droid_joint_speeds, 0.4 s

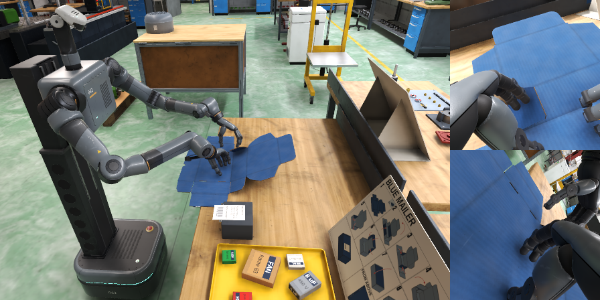R joints 36 27 -44 85 57 -50 -48, 629 -18 21, 35 0 -94, 12 99 5, 52, tips 18 14 123, 27 83 125, 6 83 124, -16 84 121. L joints 28 33 -33 90 36 -54 46, 661 128 64, 0 -40 -92, -100 -1 0, 62, tips 16 -7 124, 27 -86 125, 6 -86 125, -16 -86 121. Torso joints 675. Base. Camera 763 -1159 843, -8 84 -53, 100 8 -4

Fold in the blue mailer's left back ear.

[0.00, 0.00, 0.01, -0.02, 0.04, 0.01, -0.03, 0.61, -0.003, -0.006, 0.002, 0.002, -0.002, -0.001, 0.000, 0.000, 0.000, 0.000, 0.000, 0.000, -0.12, 0.11, 0.06, 0.20, 0.02, -0.05, 0.01, 0.35, 0.000, 0.000, 0.000, 0.000, 0.000, 0.000, 0.000, 0.000, 0.000, 0.000, 0.000, 0.000, 0.000, 0.000, 0.000, 0.000]
